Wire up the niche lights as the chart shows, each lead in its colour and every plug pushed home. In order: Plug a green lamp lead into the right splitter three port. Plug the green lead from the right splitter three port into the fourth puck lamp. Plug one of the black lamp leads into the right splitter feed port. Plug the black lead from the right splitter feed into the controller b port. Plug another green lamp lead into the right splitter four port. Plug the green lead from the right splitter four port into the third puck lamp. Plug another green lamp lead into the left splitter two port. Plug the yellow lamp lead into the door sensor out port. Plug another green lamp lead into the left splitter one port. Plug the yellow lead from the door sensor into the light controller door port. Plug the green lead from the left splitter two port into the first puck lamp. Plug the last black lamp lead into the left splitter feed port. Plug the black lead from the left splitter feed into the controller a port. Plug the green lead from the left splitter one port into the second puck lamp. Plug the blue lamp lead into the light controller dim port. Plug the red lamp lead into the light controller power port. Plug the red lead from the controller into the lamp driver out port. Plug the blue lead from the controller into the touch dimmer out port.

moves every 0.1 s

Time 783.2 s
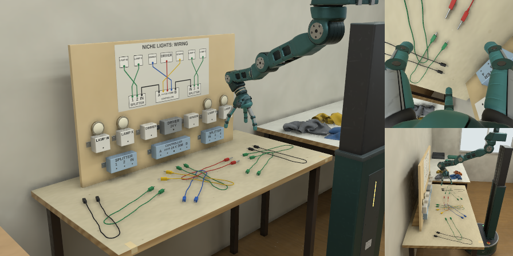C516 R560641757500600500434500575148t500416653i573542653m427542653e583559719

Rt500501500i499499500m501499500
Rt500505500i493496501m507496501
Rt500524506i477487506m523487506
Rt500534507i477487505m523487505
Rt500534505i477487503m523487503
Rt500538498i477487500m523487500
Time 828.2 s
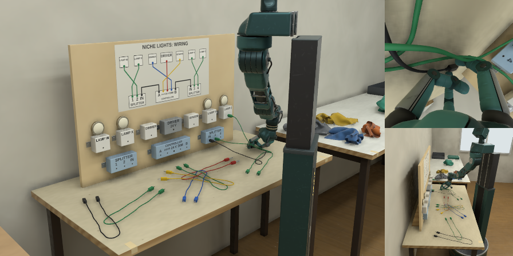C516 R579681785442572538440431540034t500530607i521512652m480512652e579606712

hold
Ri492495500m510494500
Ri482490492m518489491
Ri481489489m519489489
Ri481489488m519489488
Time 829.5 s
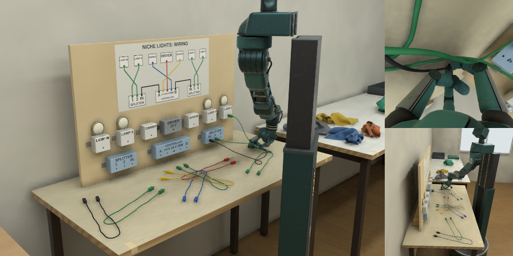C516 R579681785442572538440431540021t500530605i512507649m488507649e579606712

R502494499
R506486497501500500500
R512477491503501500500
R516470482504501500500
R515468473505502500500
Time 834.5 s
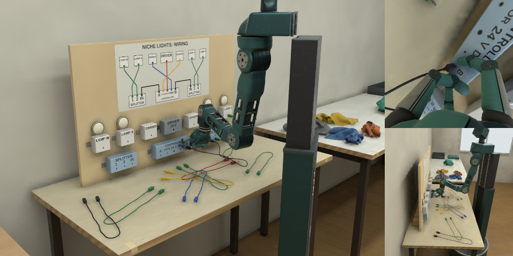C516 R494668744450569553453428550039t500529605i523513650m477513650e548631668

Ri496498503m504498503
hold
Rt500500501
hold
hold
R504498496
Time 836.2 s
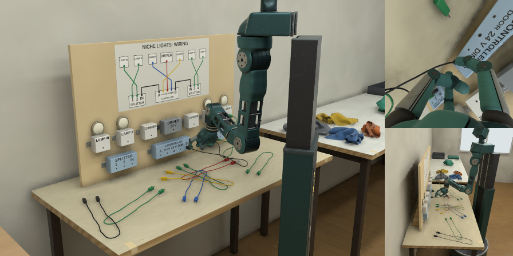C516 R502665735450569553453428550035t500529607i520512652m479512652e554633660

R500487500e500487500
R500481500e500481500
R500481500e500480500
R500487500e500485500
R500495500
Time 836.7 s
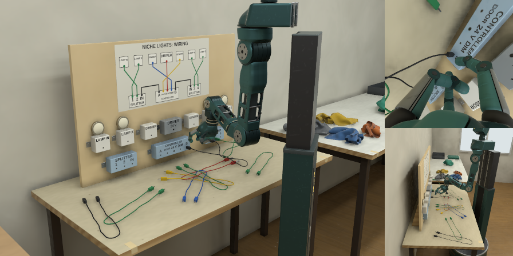C516 R502657735450569553453428550035t500530607i520512652m479512652e554624660

hold
hold
hold
R507500495500497500500
R515501490499492499500
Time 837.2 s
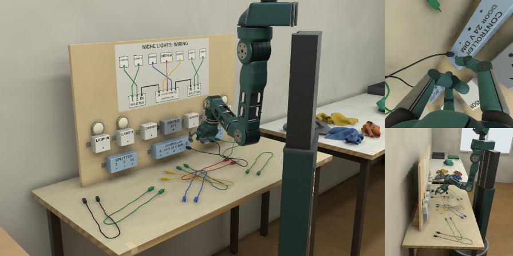C516 R503656735450569552452428550035t500530607i520512652m479512652e555624659

R527506485498483498500
R536512482497475497500
R542515480497471496500
R543516480498469495500
R543515480499467494500
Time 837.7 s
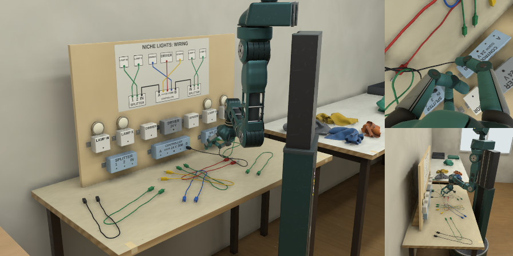C516 R522662725437574523431433526035t500529607i520512652m479512652e558625653

R544513479499467494500
R544511479499467494500
R544509479500467494500
R545507479501467493500
R545506478502467494500
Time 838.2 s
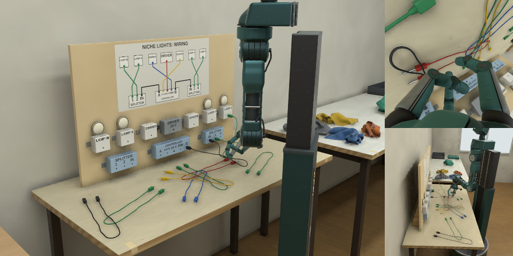C516 R546668712442580484422440480035t500530607i520512652m479512652e558625654

R545504477503467494500
R545503477503468495500
R543502477503470495500
R540502478503472496500
R530504484502479497500
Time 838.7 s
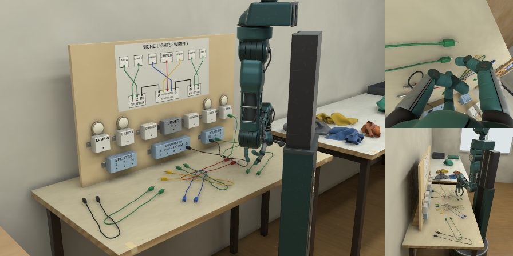C516 R570670700464585462442448437035t500530607i520512652m479512652e556624650

R518505490502487498500
R508504495501494499500
hold
hold
hold
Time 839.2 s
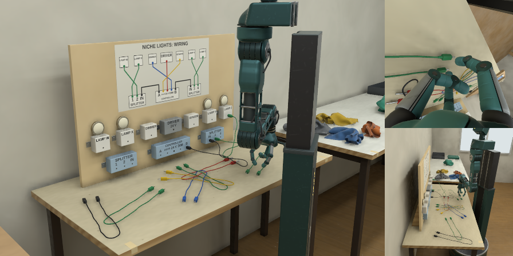C516 R575671697470587460449450430035t500530607i520512652m479512652e556624649

R499503500497501502500
R499508500494503504500
R499515500495503504500
R500519500497502502500
R500518499
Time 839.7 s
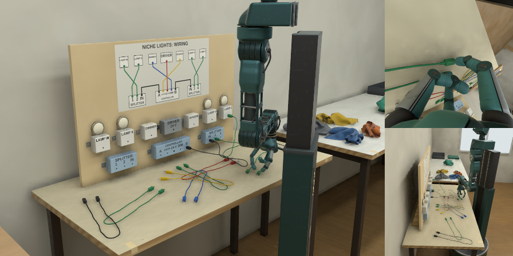C516 R575678697465582455449443436035t500529607i520512652m479512652e557625652

R500513500
R499507500500500500500
hold
R500500500
hold
Ri491495500m509495500
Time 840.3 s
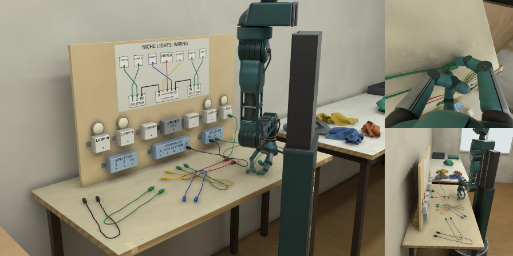C516 R575681697465582455449442436034t500529607i520512652m479512652e557625652

Ri482489491m518490492
Ri481489489m519489489
Ri481489488m519489488
Ri482489487m518489487
Rm518490487
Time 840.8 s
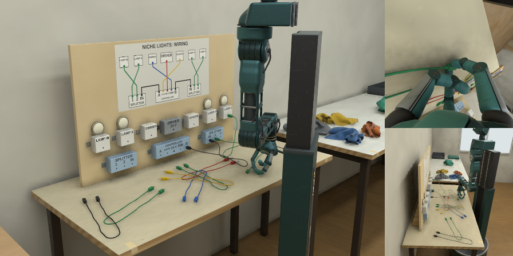C516 R575681697465582455449443436021t500530607i512507649m489507649e557625652

hold
Rt500500499
Rt500500498
Rm517490488
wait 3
R500491503500501501500
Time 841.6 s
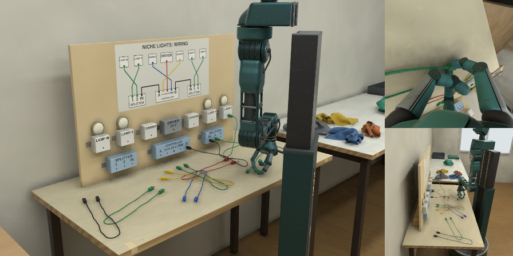C516 R575681697465582455449443436021t500529605i512507649m489506648e557625652

R499480508501504502500
R496468518502511504500
R492461526503519506500
R489461533504525508500
R487465536504527509500
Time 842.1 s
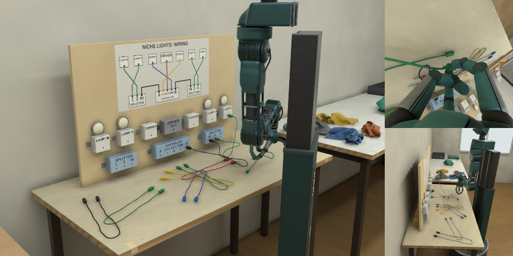C516 R571664708448580470439441447021t500529605i512507649m489506648e561624659

R486469538505529508500
R484472539506530506500
R482476541506531505500
R480479542505531504500
R479482544505531503500
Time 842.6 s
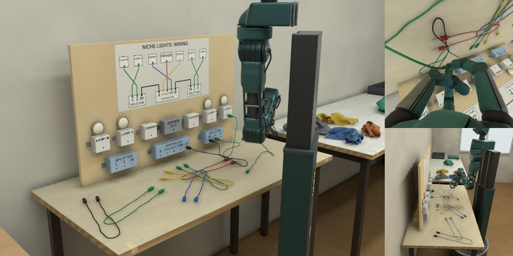C516 R561650730435575512425437480021t500529605i512507649m489506648e563624665

R479486545504531502500
R479490547502531502500
R479495549500531502500
R481502551497530501500
R482510551494528502500
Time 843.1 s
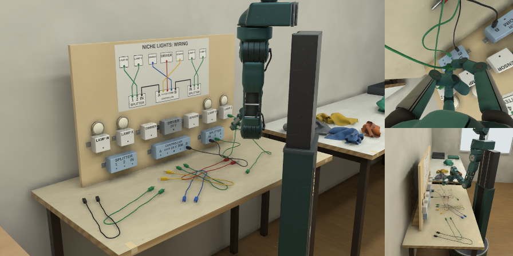C516 R551645754448573545425436517021t500529605i512507649m489506648e560622675

R485521549491524504500
R489531546488520505500
R494537537488514506500
R497537527490508505500
R498530516494504504500
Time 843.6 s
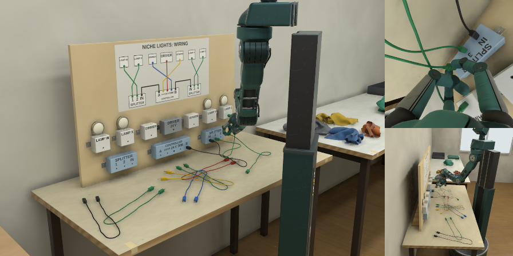C516 R545662779459579546443439556021t500529605i512507649m489506648e558613697

R498520509497501502500
R498510504
R498502503
R497500503
R496500504
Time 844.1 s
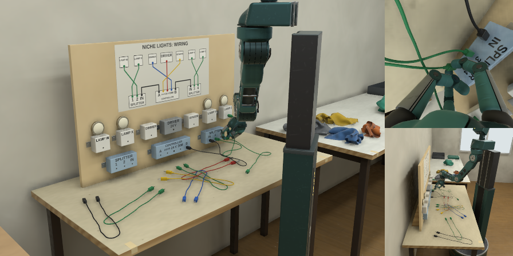C516 R543668782458580544445440558021t500529605i512507649m489506648e558610701

R495500505
R495499505
R495500505
R495500505
hold
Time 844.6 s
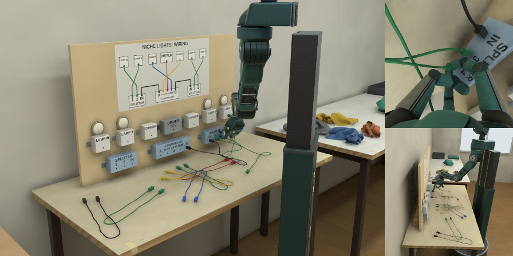C516 R541668785459580544445440558021t500529605i513507649m489506648e557608704

R498500502
R498500501
hold
R498500501
R494500505
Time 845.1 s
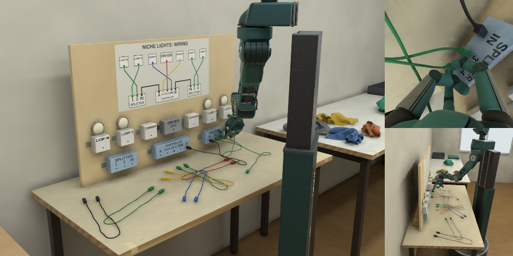C516 R541668785459580544445440558021t500529605i513507649m489506648e557608704

R490500510
R488500512
R488499512
R489498511
R490498510t500500502
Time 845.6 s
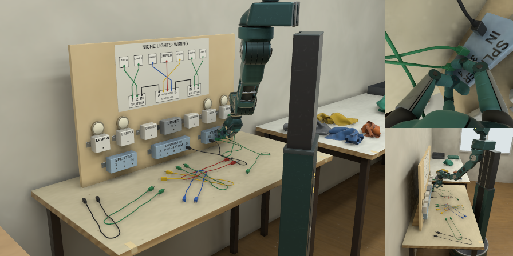C516 R539668787459580543445441559021t500529605i512507649m489506648e555605708

R495498504
R499498499
R500499499
R499499499t500500499
R499499499t500500498
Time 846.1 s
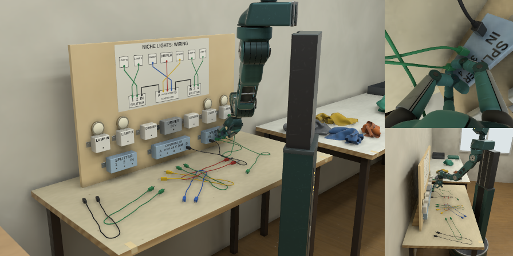C516 R539668787459580544445440558021t500529606i512507649m489506648e556607706

hold
Ri498499497m501500497
Ri509505498m491505498
Rt500500501
Rt500500502i509505498m491505498
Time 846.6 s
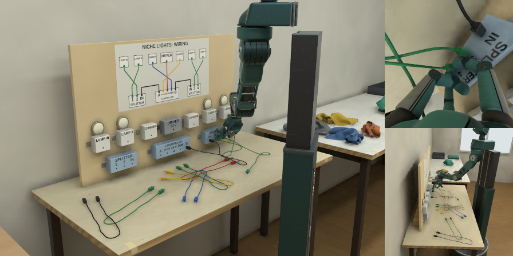C516 R539668787458580544445440558026t500529605i515509647m485509646e556607706

Ri507504502m491505502
Ri502501504m496502504
R501500500i498499504m502499504
Ri497498504m504498504
Rm503498503
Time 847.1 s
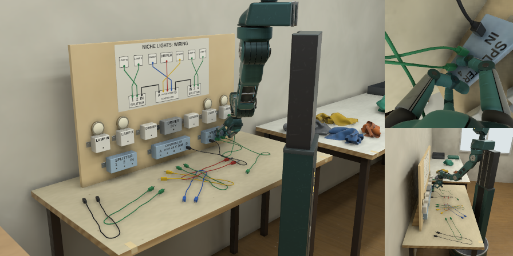C516 R539668787458580544445439558036t500530607i521512651m479512650e556607706

hold
hold
hold
hold
R504495495
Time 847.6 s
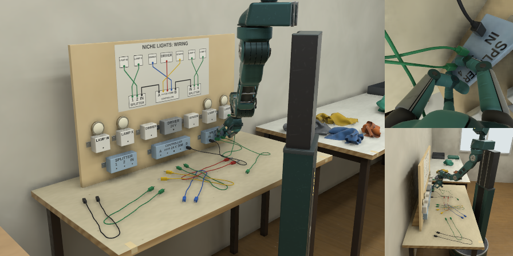C516 R539667787458580544445439558034t500530607i520512652m480512652e556607706

R507490487500498500500
R509483473499490500500
R508479460499482500500
R503483454499474499500
R497490453499467499500
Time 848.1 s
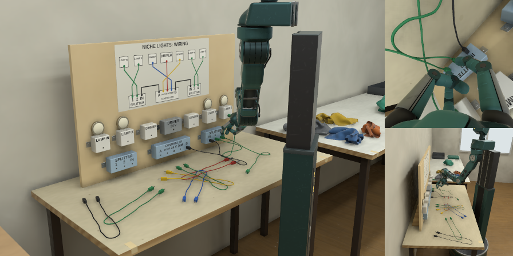C516 R542659768448581529430441539034t500529607i520512652m480512652e558614695

R494496454499464499500
R495501455499463500500
R497504456499463500500
R500505456500463500500
R504506456500464501500
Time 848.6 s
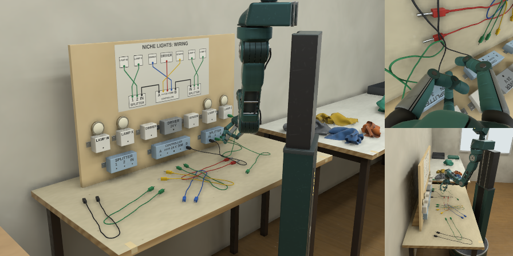C516 R541660743442581489420441486034t500530607i520512652m480512652e558619684

R508508455499464501500
R512510455499465501500
R515511455499466501500
R520512455499468502500
R524512455498470502500
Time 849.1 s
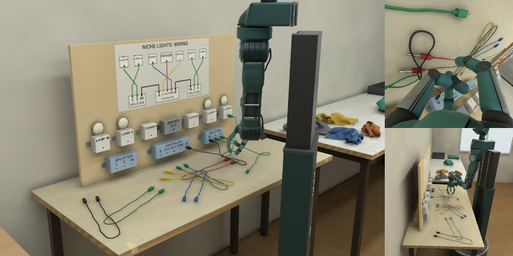C516 R549665720456579458441439446034t500530607i520512652m480512652e559623670

R528513457498472502500
R529514461498476502500
R523513472498483501500
R515510483499490500500
R507506493499495500500
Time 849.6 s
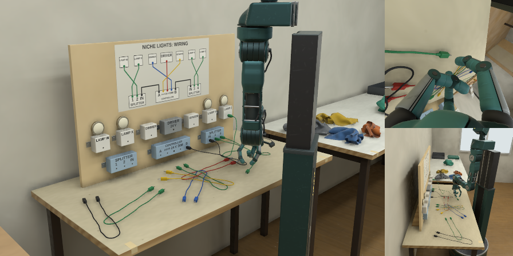C516 R562671702472577442466436431034t500529607i520512652m480512652e559624659

R502502498
hold
hold
R500504500
R500509501501499500500
R499515501
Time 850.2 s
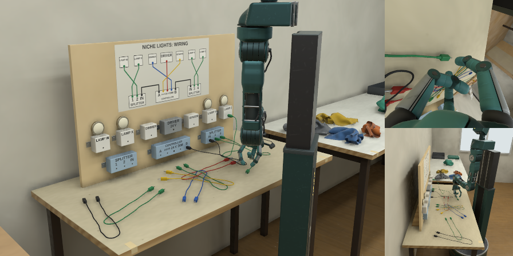C516 R562674702473577442468436430034t500529607i520512652m480512652e559624659

R499518500
R500516500
R500512500
R500506500
hold
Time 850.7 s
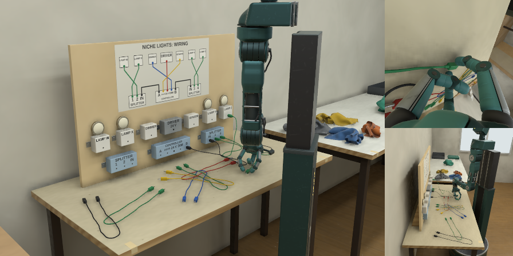C516 R562681702473577442468436430034t500530607i520512652m480512652e559624659

hold
Ri491495500m510494500
R500500500i481489490m519489490
Ri481489489m519489489
Ri481489488m519489488
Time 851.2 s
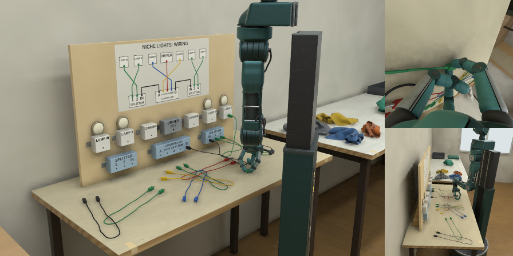C516 R562681702473577442468436430022t500530607i512507650m488507650e559624658

Ri482489487m518489487
hold
hold
hold
Rt500500498
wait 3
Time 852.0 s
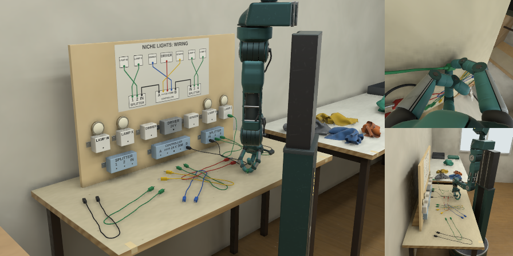C516 R562681702473577442468436430021t500530605i512507649m489507649e559624658

R498493503500503501500
R495485508500507502500
R490480517501516503500
R486478525503524505500
R484477530504529507500
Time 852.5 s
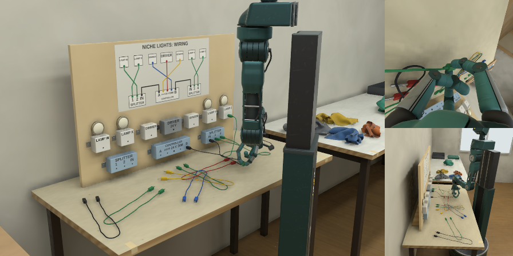C516 R558673709458576451456436437021t500529605i512507649m489507649e560624662

R483478532505531507500
R483480533506532506500
R483480533507533505500
R484480533507533504500
R484480533508533504500
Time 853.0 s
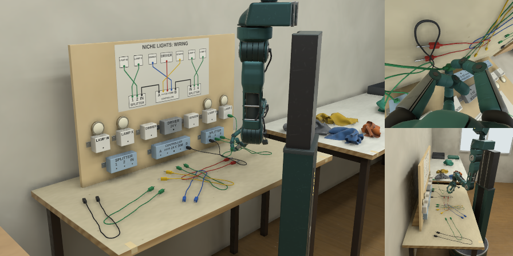C516 R548662728433574494433436463021t500530605i512507649m489507649e560624663

R484480533509533503500
R485480533509533502500
R486479534509532500500
R486479535509532499500
R486479536509532498500
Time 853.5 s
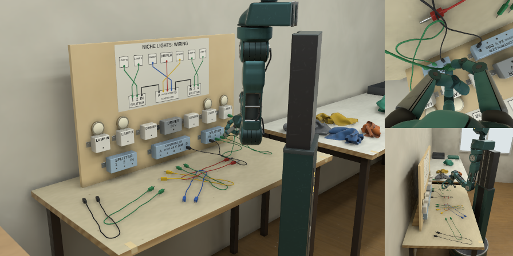C516 R540651747444570545421438498021t500529605i512507649m489507649e558624660

R486479538508532497500
R485480539507530497500
R485482537506526497500
R487488529504518497500
R490494520502509498500
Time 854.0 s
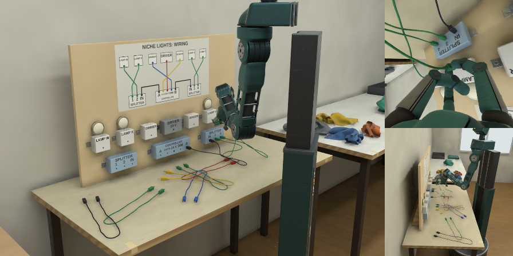C516 R534641766476565572424441527021t500530605i512507649m489507649e551622674

R492497512501503499500
R494499508
R495500506
R495500505
R494500506
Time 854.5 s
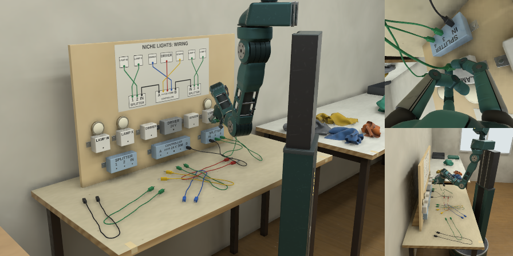C516 R530640772481564574424442530021t500529605i512507649m489507649e548620678

R495500506
R497500503
hold
hold
hold
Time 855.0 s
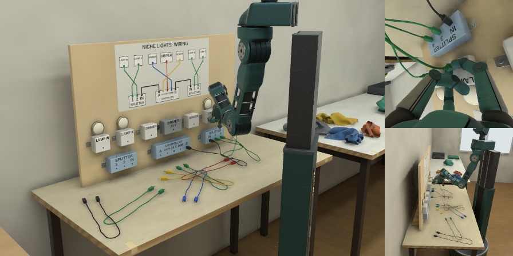C516 R529640773481564574424442531021t500530605i512507649m489507649e548620680

R494500506
R490500510
R487500513
R487500514
R487500513t500500502
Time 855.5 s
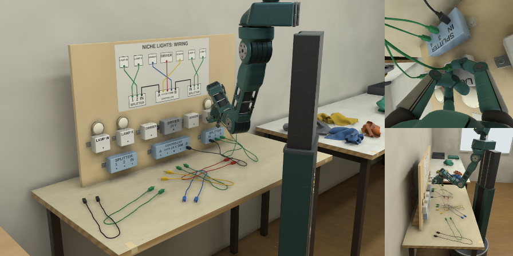C516 R527640776481565574425442531021t500529605i512507648m489506648e546619683

R490500511t500500501
R495500504t500500499
R500500498t500500499
R501500498
Rt500500501
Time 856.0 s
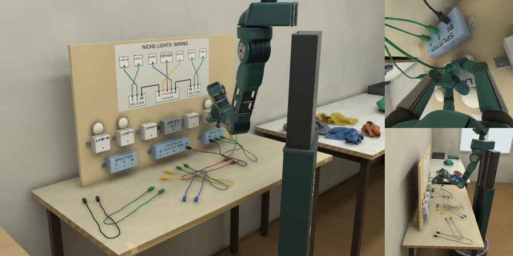C516 R527640775481564574425442531021t500530605i512507649m489507649e547619681

hold
hold
R499499499t500500501i509505498m491505498
R499499499500500500500
Ri509505498m491505498
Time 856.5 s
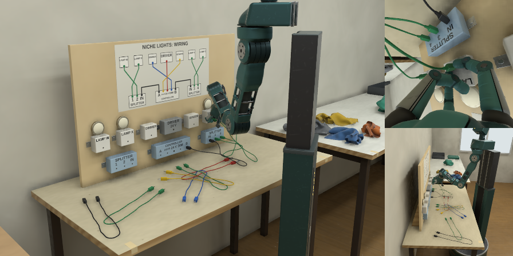C516 R527640775481564574425442531027t500529606i516509647m485509647e547619681

Rt500500499i510506501m488507500
Rt500500498i504502503m495503503
Ri499500504m500500504
Rm505497504
Rt500500501i497498503m504498503
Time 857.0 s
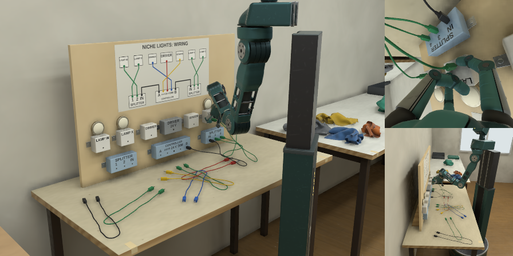C516 R527640775481564574425442531036t500530604i521512651m479512651e547619681

Rm502499502
Rt500500502
hold
hold
R503496492
R506491481500500501500
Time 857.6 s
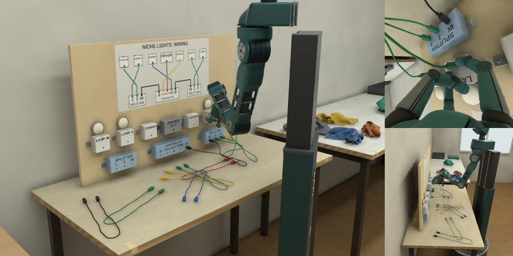C516 R528639773481564574425442531035t500530607i520512652m479512652e547619680

R509489464500501503500
R511489449500502506500
R512495440501504509500
R513504439501506512500
R516513443499510513500
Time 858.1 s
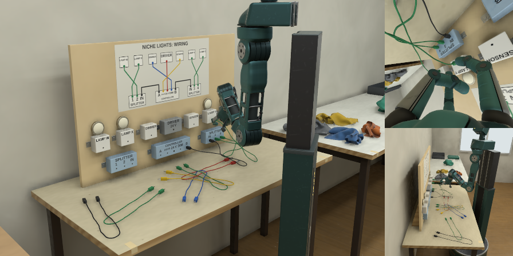C516 R534637744477560576437431535035t500530607i520512652m479512652e556624658

R519519448498514514500
R524524455498518514500
R530527461498520514500
R535527469497522514500
R538527477496524513500
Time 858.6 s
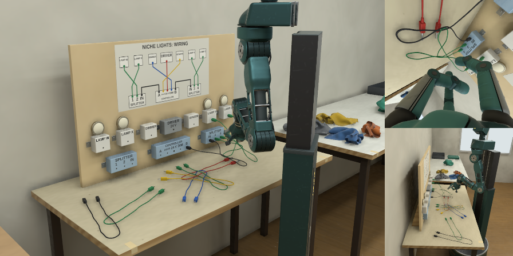C516 R550650723490559580474421555035t500530607i520512652m479512652e564620626

R539525485495524512500
R539522491495522511500
R531516496496516508500
R520509499497510505500
R510504500498505502500
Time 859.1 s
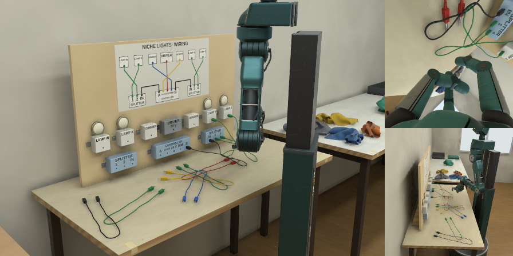C516 R567659720504564576504424564035t500530607i520512652m479512652e551619623

hold
hold
R500500500
B499500500
B491500500
